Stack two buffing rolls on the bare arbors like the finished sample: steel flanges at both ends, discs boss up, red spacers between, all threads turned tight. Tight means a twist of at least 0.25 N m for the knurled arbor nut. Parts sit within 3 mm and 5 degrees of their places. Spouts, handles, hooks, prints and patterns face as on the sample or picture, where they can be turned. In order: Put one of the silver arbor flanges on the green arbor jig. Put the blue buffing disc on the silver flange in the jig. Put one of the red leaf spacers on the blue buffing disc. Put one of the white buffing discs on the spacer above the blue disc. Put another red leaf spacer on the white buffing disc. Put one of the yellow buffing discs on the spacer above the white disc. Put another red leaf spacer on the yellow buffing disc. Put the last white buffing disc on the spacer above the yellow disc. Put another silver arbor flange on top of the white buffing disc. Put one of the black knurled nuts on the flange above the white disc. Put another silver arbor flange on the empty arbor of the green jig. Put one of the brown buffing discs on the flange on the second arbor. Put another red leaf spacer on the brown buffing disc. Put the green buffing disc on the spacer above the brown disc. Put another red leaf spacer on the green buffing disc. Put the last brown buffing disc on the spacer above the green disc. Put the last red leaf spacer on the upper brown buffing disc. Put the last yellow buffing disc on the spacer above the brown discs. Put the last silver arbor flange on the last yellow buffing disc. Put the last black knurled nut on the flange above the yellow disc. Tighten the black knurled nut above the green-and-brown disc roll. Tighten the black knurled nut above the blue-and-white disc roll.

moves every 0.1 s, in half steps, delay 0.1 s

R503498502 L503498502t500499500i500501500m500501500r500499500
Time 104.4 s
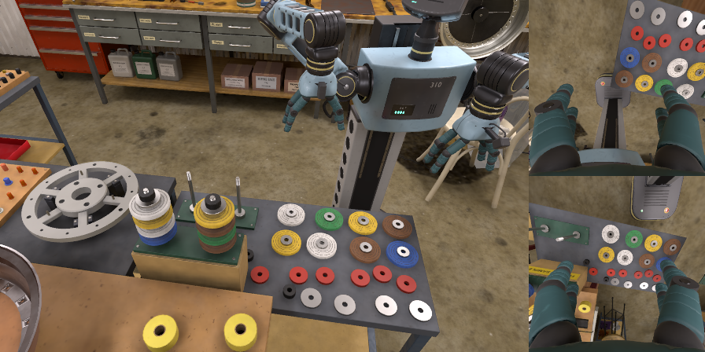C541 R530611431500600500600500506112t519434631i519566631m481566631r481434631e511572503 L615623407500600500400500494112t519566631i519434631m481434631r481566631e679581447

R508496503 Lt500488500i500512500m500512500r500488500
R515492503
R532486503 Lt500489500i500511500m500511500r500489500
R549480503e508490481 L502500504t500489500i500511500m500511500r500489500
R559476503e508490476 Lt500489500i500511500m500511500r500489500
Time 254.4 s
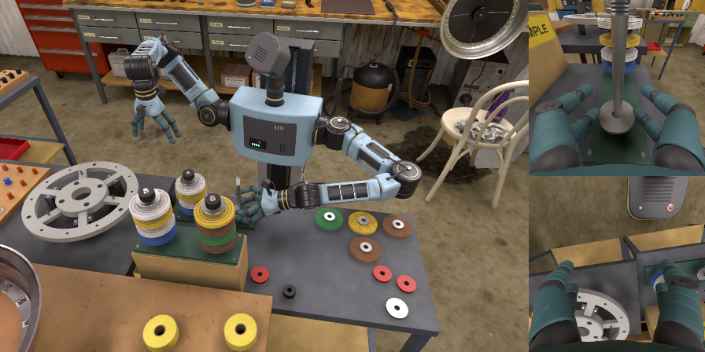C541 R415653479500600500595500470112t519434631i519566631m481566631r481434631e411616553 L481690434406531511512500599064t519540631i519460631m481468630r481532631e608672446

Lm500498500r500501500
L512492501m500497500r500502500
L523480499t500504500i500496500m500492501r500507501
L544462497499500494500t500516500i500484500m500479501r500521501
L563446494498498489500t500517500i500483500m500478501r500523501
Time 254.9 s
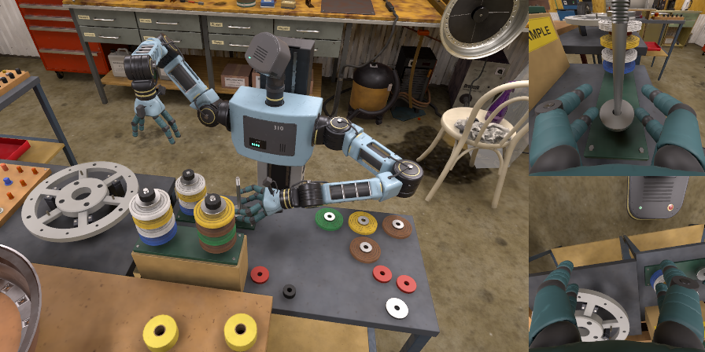C541 R415653479500600500595500470112t519434631i519566631m481566631r481434631e411616553 L485687433406532511512500599072t519544632i519456631m481460631r481539631e610671448

L576440491498496476500
L579446486497490466500m500491499
L580460481498484459500r500504499
L582472475499478460500
L592482468500470466500
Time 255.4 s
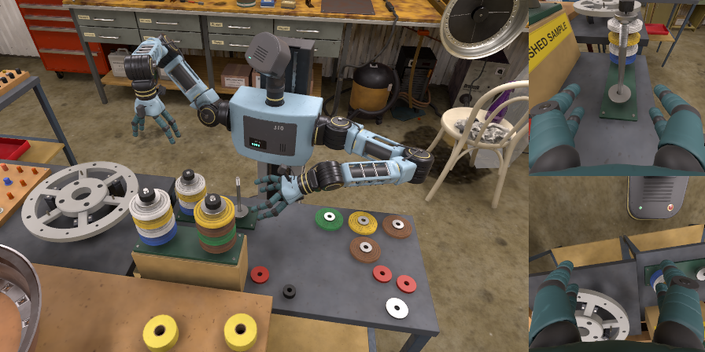C541 R415653479500600500595500470112t519434631i519566631m481566631r481434631e411616553 L499678431413550505505500600098t519557631i519443631m481443631r481557631e617665454

L605488460500464476500
L618494456501458486500
L626496455500456493500
L629496455501454496500
L630498453501454498500
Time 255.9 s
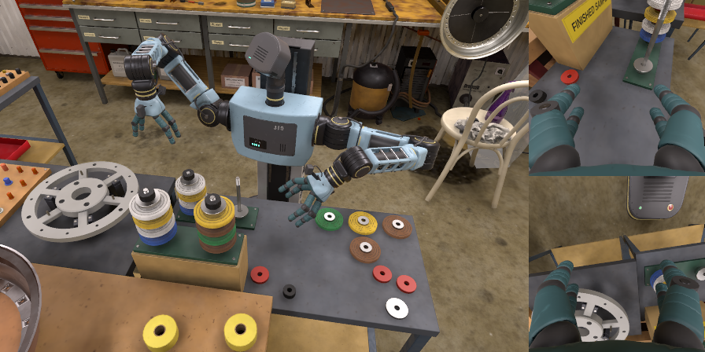C541 R415653479500600500595500470112t519434631i519566631m481566631r481434631e411616553 L526676420423561480474500597098t519557631i519443631m481443631r481557631e629664472

L628502452500454500500e532518592
Re501500498 L628508452500454500500e523522588
L627516453499454502500e517524586
L626522455499456502500
L622532457501456498500
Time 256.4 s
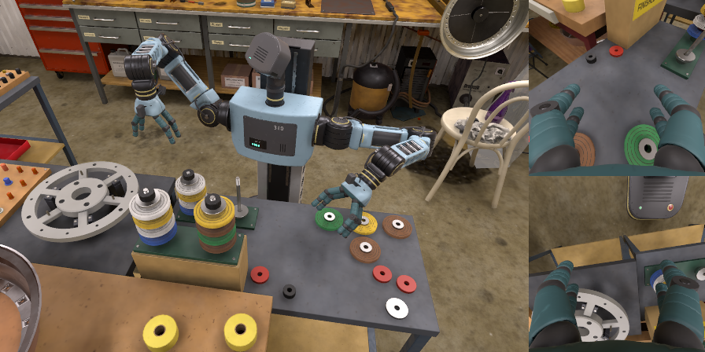C541 R415653479500600500595500470112t519434631i519566631m481566631r481434631e411616553 L550678410432560458447499585098t519557631i519443631m481443631r481557631e633668488

L612538460504460495500
L592540465505466494500
L571540473505474494500
L544536483502482494500
L526528491501490496500
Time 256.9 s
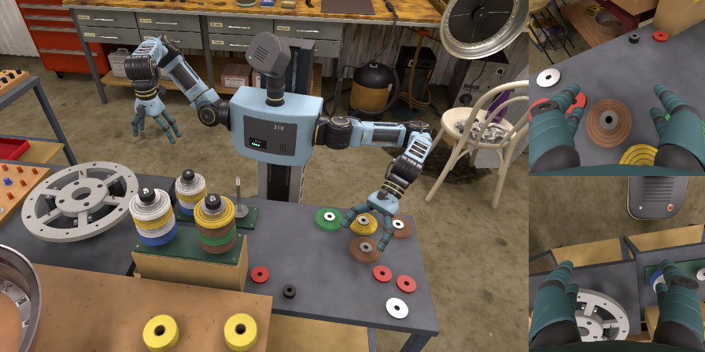C541 R415653479500600500595500470112t519434631i519566631m481566631r481434631e411616553 L571686402446563444428499569098t519557631i519443631m481443631r481557631e634669499

L511516498
L504506501501498498500
hold
hold
hold
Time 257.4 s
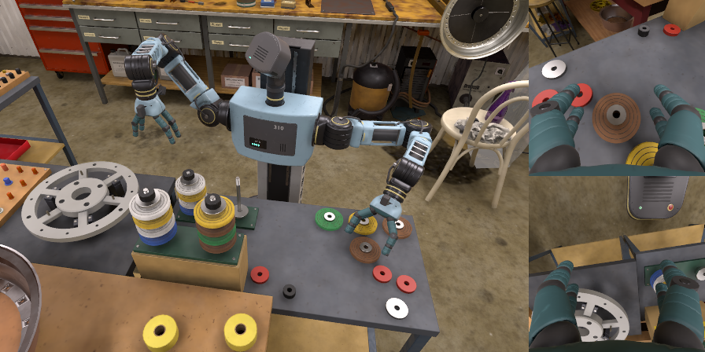C541 R415653479500600500595500470112t519434631i519566631m481566631r481434631e411616553 L574689401449564443425500566098t519557631i519443631m481443631r481557631e634668500

hold
hold
L496498502
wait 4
L500508503
L502520501
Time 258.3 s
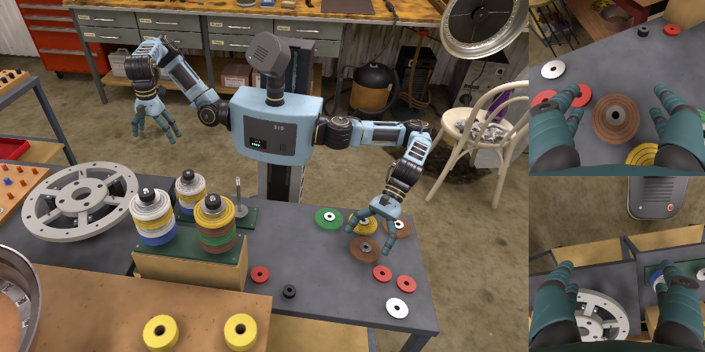C541 R415653479500600500595500470112t519434631i519566631m481566631r481434631e411616553 L573689401449564443425500566098t519557631i519443631m481443631r481557631e634668500

L502534501e500504507
L502540501e500508507
L499536502
L499526502t500495500i500506500m500505500r500494500
L499514502t500490500i500510500r500490500
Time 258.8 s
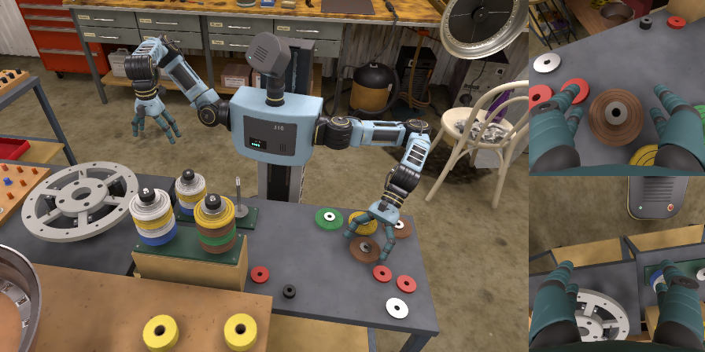C541 R415653479500600500595500470112t519434631i519566631m481566631r481434631e411616553 L573696401449564443425500566098t519557631i519443631m481443631r481557631e634669501

L500508503i500505500m500505500r500495500
Lt500496500i500504500m500505500r500495500
Lt500498500i500503500m500505500r500497500
Lt500500499i500501500m500501500r500499500
Lt500493500i500511501m500512501r500488501
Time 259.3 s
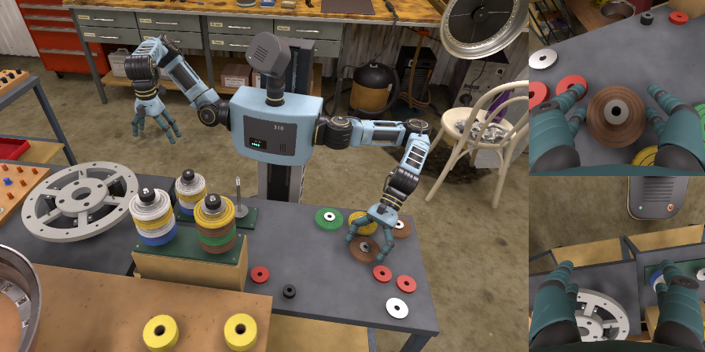C541 R415653479500600500595500470112t519434631i519566631m481566631r481434631e411616553 L573698401449564443425500566081t519548631i519451631m481449631r481550631e634669501

Lt500483499i500525499m500526500r500473499
L499498502t500479499i500532497m500534498r500466497
L499486502t500505500i500494499m500503500r500498500
L496470502500502500500
L483442507500504500500
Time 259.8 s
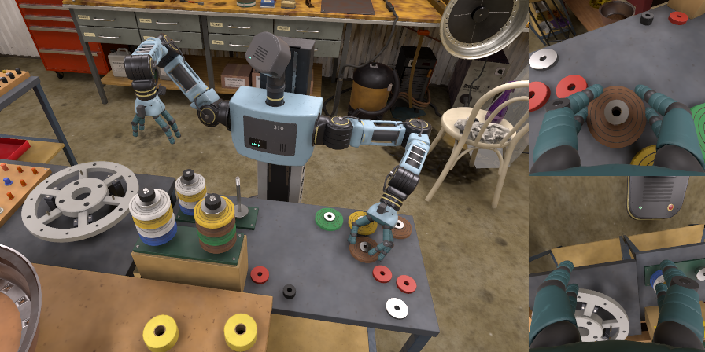C541 R415653479500600500595500470112t519434631i519566631m481566631r481434631e411616553 L573697401449564443425500566042t519532631i519474631m481451631r481548631e634669501

L463420513500508500500m500504500r500497500
L434412524500516500500
L409418531499522502500t500501500
L390428537499526502500r500497500
L383436539499528502500m500504500r500496500
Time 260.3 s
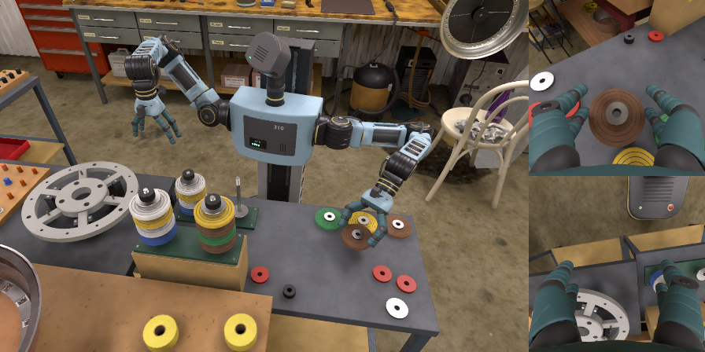C541 R415653479500600500595500470112t519434631i519566631m481566631r481434631e411616553 L562681405444564448432500573077t519547631i519453631m481452631r481548631e634667492

L381438542500528500500
L381440542500528500500
L381440542500528500500
L381440542499528502500
L381440542499528502500
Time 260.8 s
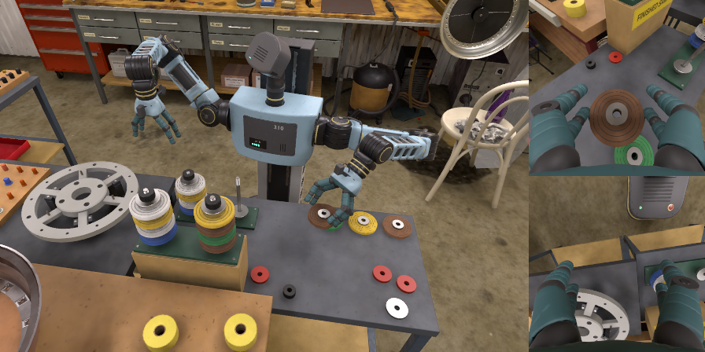C541 R415653479500600500595500470112t519434631i519566631m481566631r481434631e411616553 L538669413436565459446500584078t519547631i519453631m481453631r481548631e630664476

L381440542499528502500r500496500e441462404
L381440542499530502500e431452408
L381442542499530502500
L381446542499530502500
L378452543500528503500r500497501
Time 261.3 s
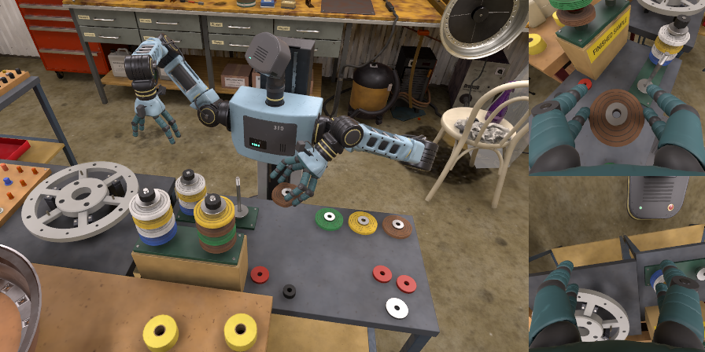C541 R415653479500600500595500470112t519434631i519566631m481566631r481434631e411616553 L513656422429565473465500594078t519547631i519453631m481453631r481547631e617656455

L378460543500528503500
L384472542500526503500
L400488536499524502500
L420502529499520502500
L447512519r500498500
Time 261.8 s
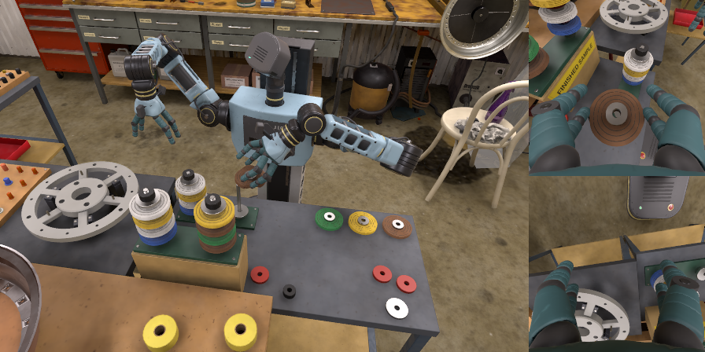C541 R415653479500600500595500470112t519434631i519566631m481566631r481434631e411616553 L487649431425565489485500599078t519547631i519453631m481453631r481547631e597648441

L473518510499508502500
L492514504e498502499
hold
Lm500503501
hold
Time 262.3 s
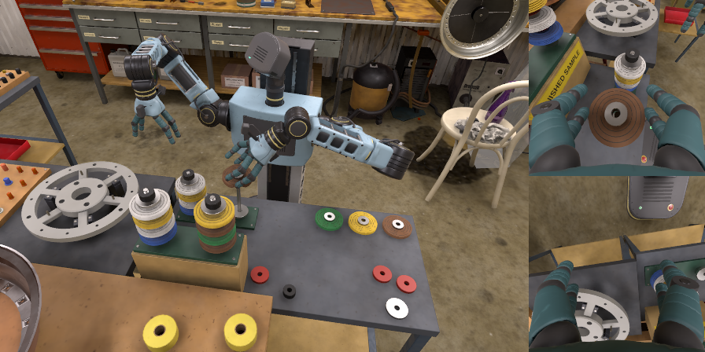C541 R415653479500600500595500470112t519434631i519566631m481566631r481434631e411616553 L480652434424564493491500600078t519547631i519453631m481452631r481548631e591647439

Lm500504501r500496500
hold
Lr500495500
Lm500504500
L503500500
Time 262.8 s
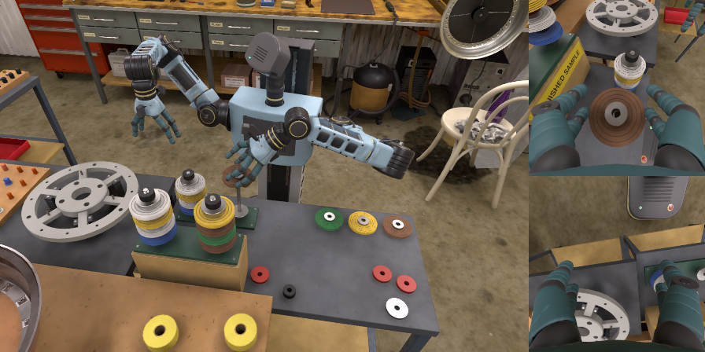C541 R415653479500600500595500470112t519434631i519566631m481566631r481434631e411616553 L480652434424564493491500600078t519547631i519453631m481452631r481549631e592647439

Lm500505500r500494501
hold
hold
Lr500493501
L500502503
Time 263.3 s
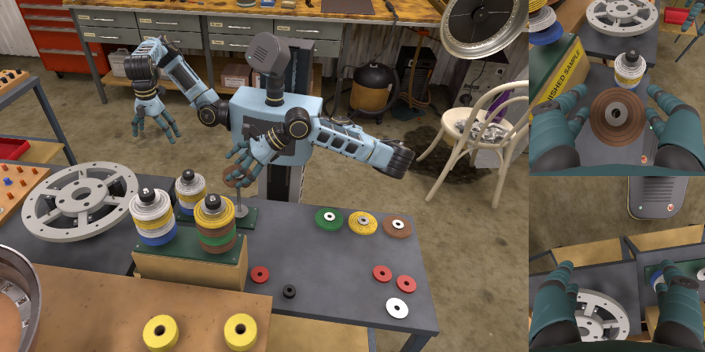C541 R415653479500600500595500470112t519434631i519566631m481566631r481434631e411616553 L480652433424564493491500600078t519547631i519453631m481453631r481549631e592647439

L500508503r500492500
L499514504
L500518503
L502524501
L502534501r500494500
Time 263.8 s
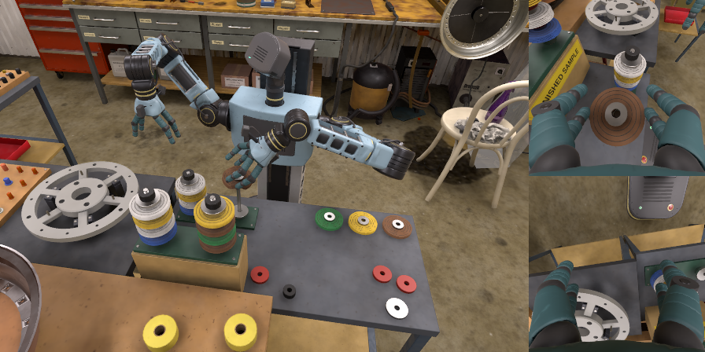C541 R415653479500600500595500470112t519434631i519566631m481566631r481434631e411616553 L480654434424564493491500600078t519547631i519453631m481453631r481547631e592648439

L502552501m500503500r500494501
L502570501m500502500r500495501
L502584501
L503590502m500501500
L503590502m500498500r500501500e518530503
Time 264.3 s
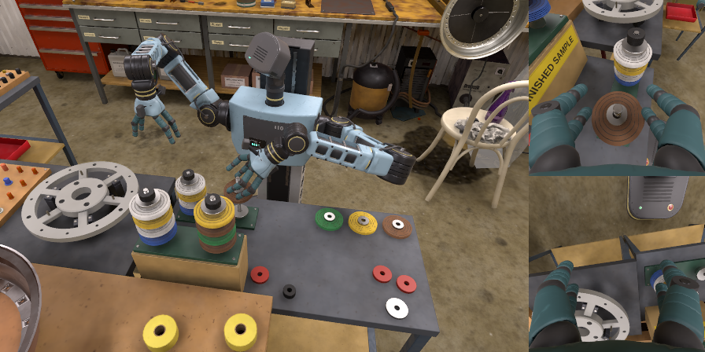C541 R415653479500600500595500470112t519434631i519566631m481566631r481434631e411616553 L480667434424564493491500600078t519547631i519453631m481456631r481543632e595655439

L503586502r500504499
L500578503m500497500r500505499
L500564503
L502548501
L502532501
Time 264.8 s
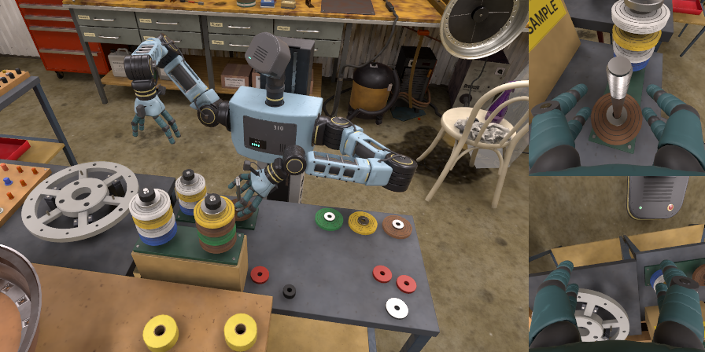C541 R415653479500600500595500470112t519434631i519566631m481566631r481434631e411616553 L480684434424564493491500600078t519547631i519453631m481453631r481546631e597660439

L502520501t500510500i500490500m500490500r500511500
L502512501m500489500r500512500
Lm500489500r500512500
Lm500496500r500505500
Lr500501500
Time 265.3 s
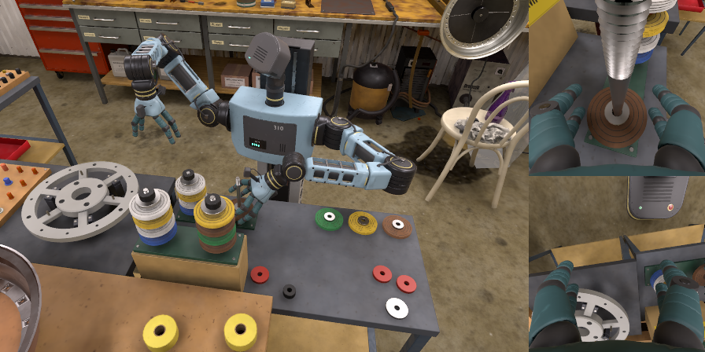C541 R415653479500600500595500470112t519434631i519566631m481566631r481434631e411616553 L480688434424564493491500600096t519556631i519444631m481443631r481558631e598662439

Lr500498500
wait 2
L512492504
L528484503t500495500i500506500m500505500r500494500
L553466501t500489500i500512500m500511500r500488500
L571450494t500489500i500512500m500511500r500488500
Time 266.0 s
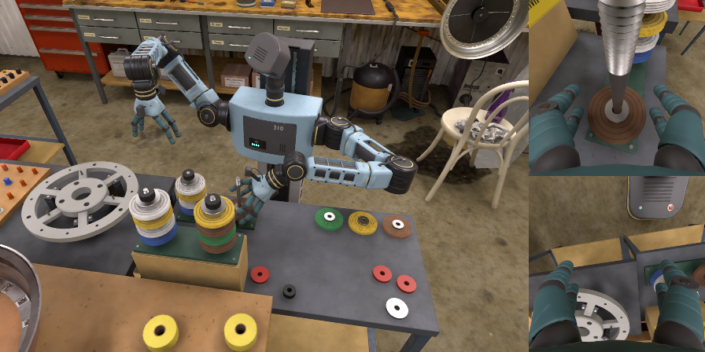C541 R415653479500600500595500470112t519434631i519566631m481566631r481434631e411616553 L482687434424564493491500600096t519556631i519444631m481443631r481556631e599662440

L569434469500502500500t500489500i500512500m500511500r500488500
L555424441500506500500t500496500i500505500m500511500r500495500
L533416413500508500500t500496500i500505500m500504500r500495500
L518414397502508501500t500496500i500504500m500504500r500496500
L508416390500508500500t500497500i500505500m500504500r500495500e454476472
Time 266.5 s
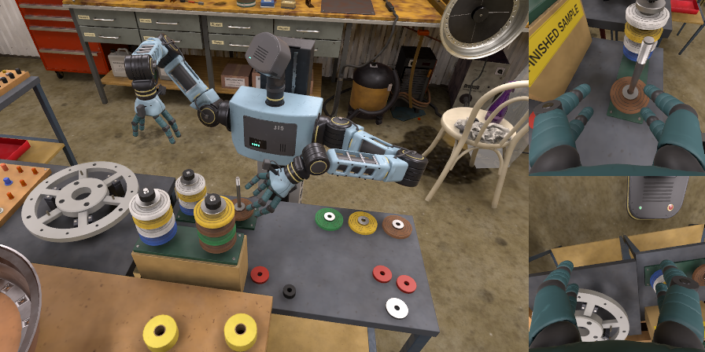C541 R415653479500600500595500470112t519434631i519566631m481566631r481434631e411616553 L494674425424564495493500600070t519543631i519458631m481458631r481543631e607660445

L506418386500508500500t500485498i500523497m500523497r500477497
L505424383500508500500t500494499i500509499m500509499r500491499
L505434380499508502500t500501500i500497500m500498500r500502500
L504452385499508502500
L504474392497506500500r500509501
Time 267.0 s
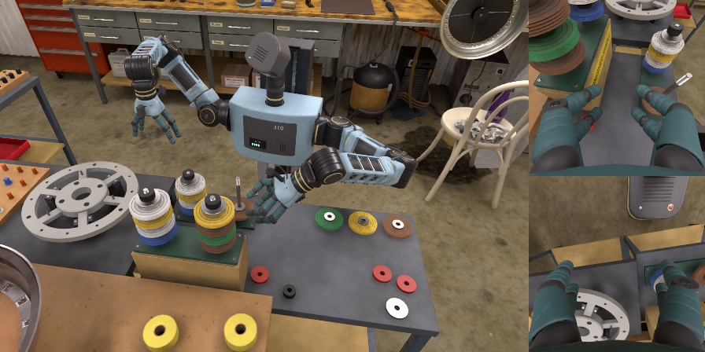C541 R415653479500600500595500470112t519434631i519566631m481566631r481434631e411616553 L495656398423564502501499600052t519536631i519468631m481467631r481532631e591655437

L503510414498504499500
L502546435498502499500
L504582461
L502606480
L503616492e529552504
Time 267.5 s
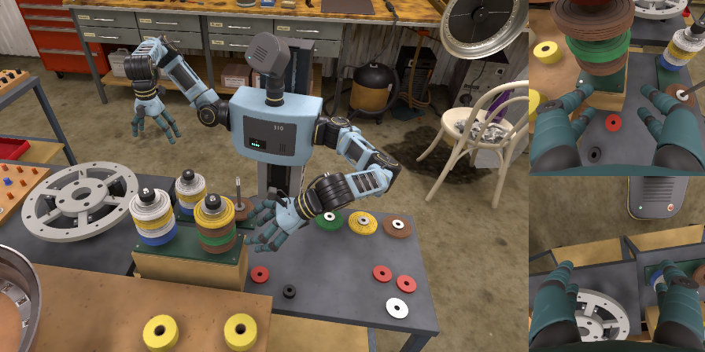C541 R415653479500600500595500470112t519434631i519566631m481566631r481434631e411616553 L496663383423564504505499600062t519539631i519461631m481462631r481539631e584658434

L501614498e526546504
L502602501
L500586503
L500564503
L502542501
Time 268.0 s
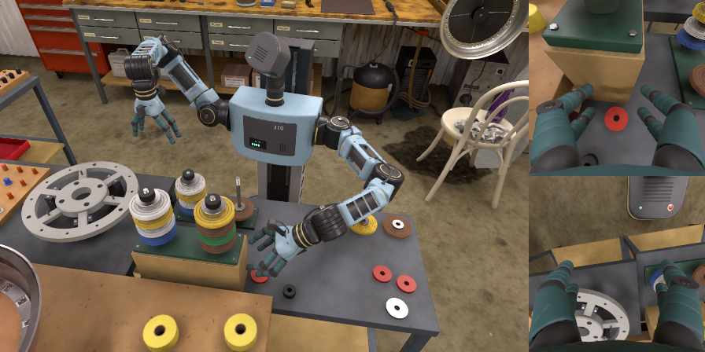C541 R415653479500600500595500470112t519434631i519566631m481566631r481434631e411616553 L496685382423564504505500600062t519539631i519461631m481461631r481539631e589667435

L502520501
hold
hold
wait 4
L500498503
hold
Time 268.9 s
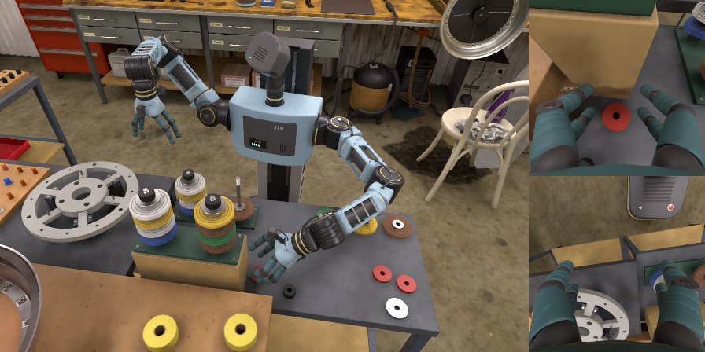C541 R415653479500600500595500470112t519434631i519566631m481566631r481434631e411616553 L496689382423564504504500600062t519539631i519461631m481461631r481539631e589668435

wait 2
L502508501
L502520501
L502534501
L502540501
L500536503
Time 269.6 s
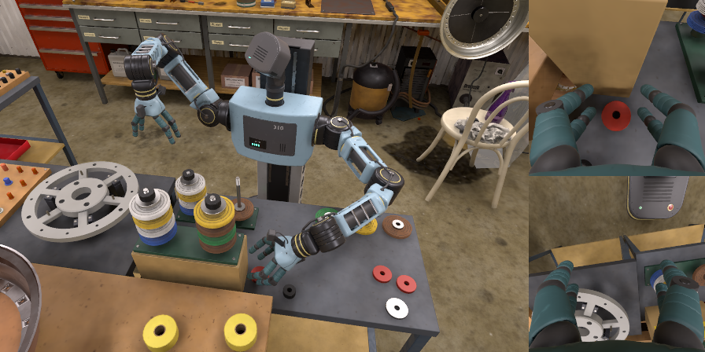C541 R415653479500600500595500470112t519434631i519566631m481566631r481434631e411616553 L496693382423564504504500600062t519539631i519461631m481461631r481539631e589669435

L500526503t500494500i500506500m500506500r500494500
L500514503t500497500m500505500r500495500
Lt500485498i500523496m500522496r500478496
L502502501t500495500i500505500m500505500r500495500
Lt500495500i500503500m500504500r500497500
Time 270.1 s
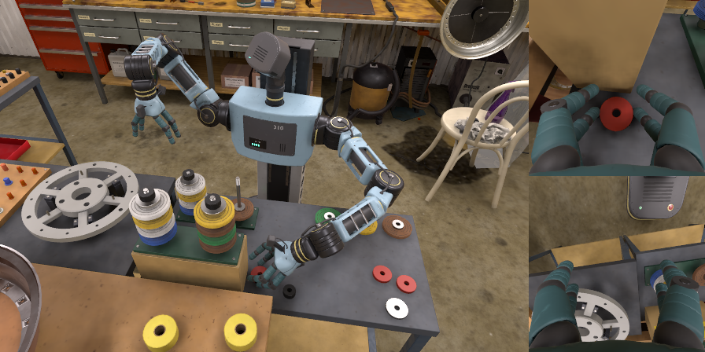C541 R415653479500600500595500470112t519434631i519566631m481566631r481434631e411616553 L496697382423564504504500600041t519530631i519473630m481470631r481530631e590672436

Lt500493499i500511498m500516497r500484497
Lt500499500i500498501m500502500r500497500
Lt500501500m500502500
L500498503m500502500r500498500
L500488503m500503500r500497500
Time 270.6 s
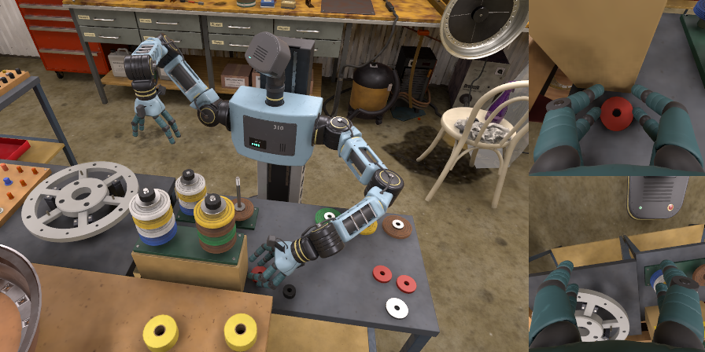C541 R415653479500600500595500470112t519434631i519566631m481566631r481434631e411616553 L496697382423564504504500600037t519527631i519474631m481470631r481531631e590672436

L499474502r500496500
L499448502m500504500
L500426503m500505500
L502412501r500495499
L502408501m500505499
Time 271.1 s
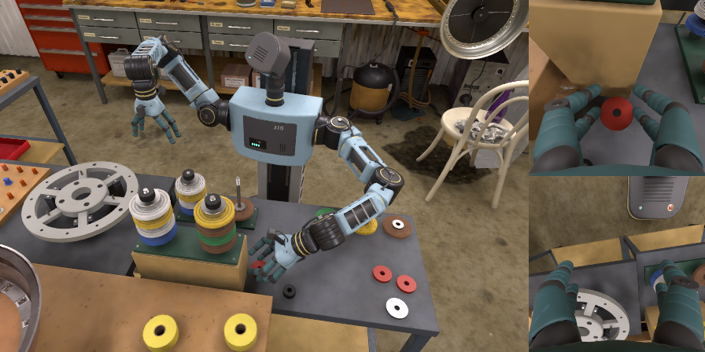C541 R415653479500600500595500470112t519434631i519566631m481566631r481434631e411616553 L496687382424564504505500600041t519529631i519472631m481470632r481531632e589668435

L502406501m500505499r500494499
L500404503m500506499
L500404503e476450495
L502406501m500506499r500493499
L500406503r500493498
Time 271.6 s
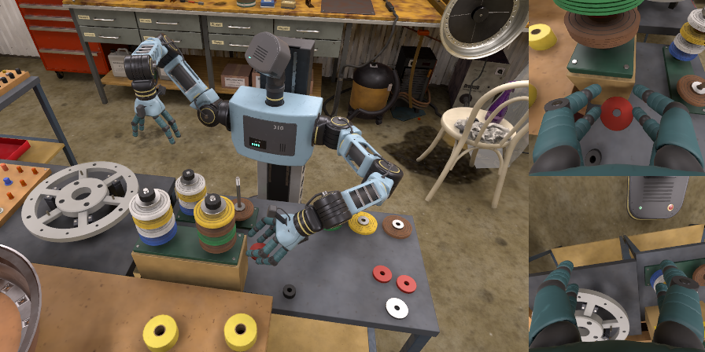C541 R415653479500600500595500470112t519434631i519566631m481566631r481434631e411616553 L496668382424564504505500600041t519529631i519472631m481470632r481530632e586661434

L499406504m500507498
L496408516r500493498
L490414535499498502500r500493498
L482436566499494502500m500508499r500492499
L475462593500492500500m500508499
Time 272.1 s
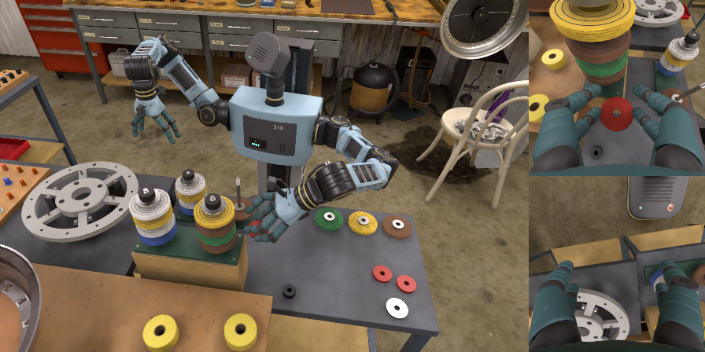C541 R415653479500600500595500470112t519434631i519566631m481566631r481434631e411616553 L495649385423564503504500600041t519529631i519472631m481470631r481530631e581651434

L470486614500492500500
L464500625500492500500r500491499
L464508629500492500500e543494519
L463510631502492501500m500509498r500491498e533484519
L466510626502492501500r500491498e523482516
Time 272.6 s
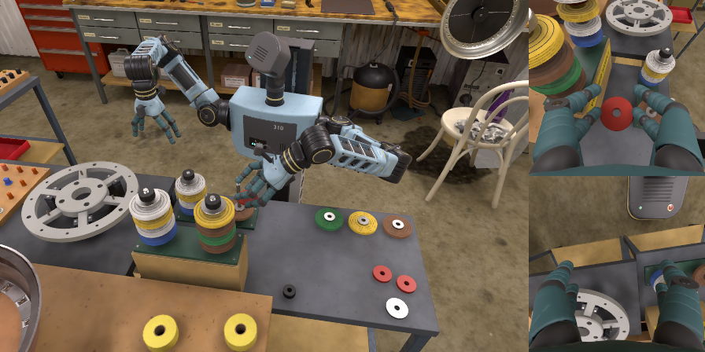C541 R415653479500600500595500470112t519434631i519566631m481566631r481434631e411616553 L487647412424564497496501600041t519529631i519472631m481470631r481530631e591648439

L466510619502492501500r500490498
L472514601500494500500
L478516582500496500500m500510498
L486516554
L494516533r500489498
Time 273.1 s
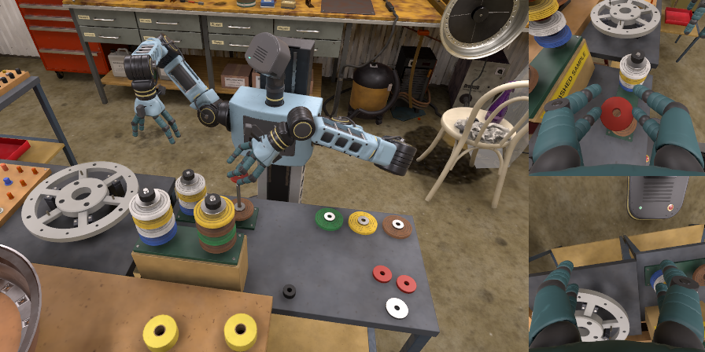C541 R415653479500600500595500470112t519434631i519566631m481566631r481434631e411616553 L481650432424564493491501600041t519529631i519472631m481470631r481530631e593645440

L497512515502500501500
hold
hold
Lm500511499r500488498
hold
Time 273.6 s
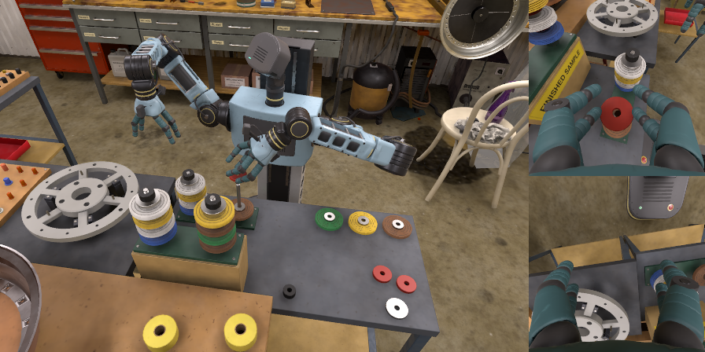C541 R415653479500600500595500470112t519434631i519566631m481566631r481434631e411616553 L480652434423564493491500600041t519529631i519472631m481470631r481530631e593646440

Lm500511498
hold
hold
L500502503m500512497r500488497
L499504504
L499510504r500487497
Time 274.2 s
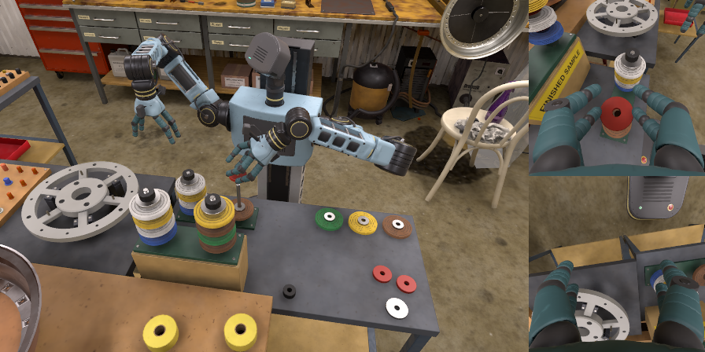C541 R415653479500600500595500470112t519434631i519566631m481566631r481434631e411616553 L480652434423564493491500600041t519529631i519472631m481470631r481530631e593646440

L499514504m500512497
L500522503
L502528501m500513497
L502546501
L502562501r500486497
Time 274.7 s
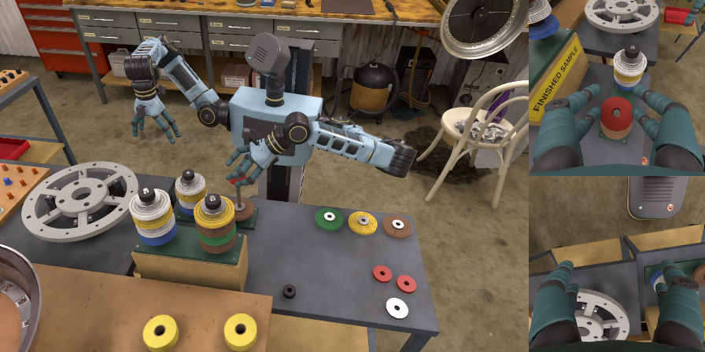C541 R415653479500600500595500470112t519434631i519566631m481566631r481434631e411616553 L480657434423564493491500600041t519529631i519472631m481470631r481530631e594648440

L502578501
L502584501e513528499
L503584502e514528501
L503578502e512524501
L503566502m500514498
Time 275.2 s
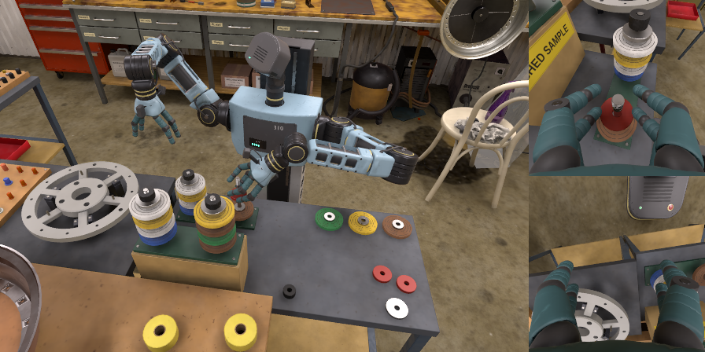C541 R415653479500600500595500470112t519434631i519566631m481566631r481434631e411616553 L480673434423564493491500600041t519529631i519472631m481470631r481530631e596653440

L502552501m500514497
L500536503r500485496
L500524503t500506501i500493500m500508498r500491498
L502514501t500510501i500490500m500503499r500496499
L502508501t500509500m500501499r500498499
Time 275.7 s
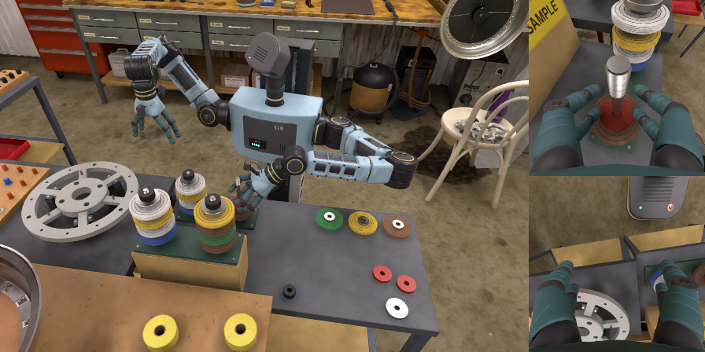C541 R415653479500600500595500470112t519434631i519566631m481566631r481434631e411616553 L480683434423564493491500600050t519533632i519467631m481470631r481530631e598657440

Lm500500499r500500499
Lm500499499r500501499
Lm500498500r500502500
Lm500497500r500503500
Lm500495500r500505500
L503498502m500495500r500506500
L510494503
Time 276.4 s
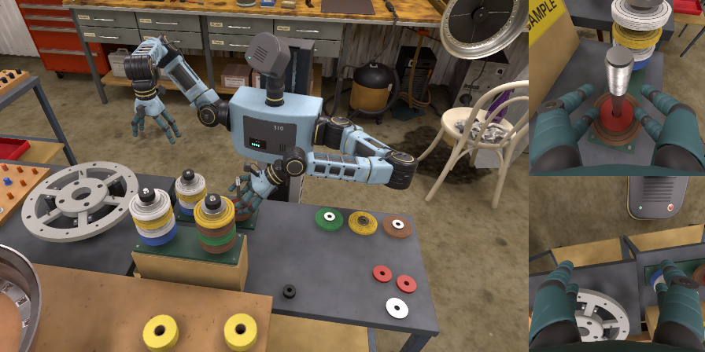C541 R415653479500600500595500470112t519434631i519566631m481566631r481434631e411616553 L480683434423564493491500600060t519538631i519462631m481466631r481533631e598657440

L525486503t500505500i500495500m500492501r500508501
L550474506t500516500i500483500m500482501r500518501
L576466508t500518500i500481500m500480500r500520500
L601470506
L618480504
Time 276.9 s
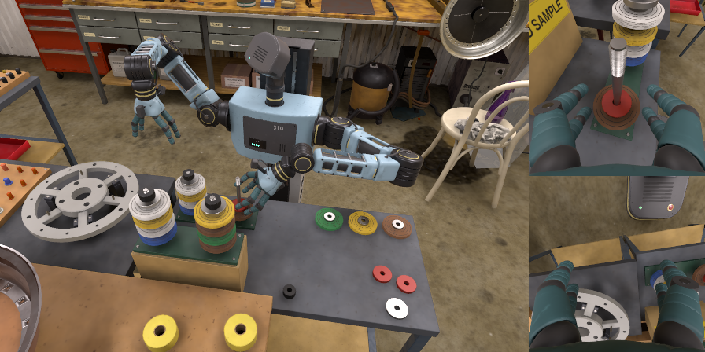C541 R415653479500600500595500470112t519434631i519566631m481566631r481434631e411616553 L487680434423564493491500600085t519551631i519450632m481451632r481549632e604658444

L627496498501502498500r500503500
L628510496m500499500
L630520495501504498500
L630524495
L630524495
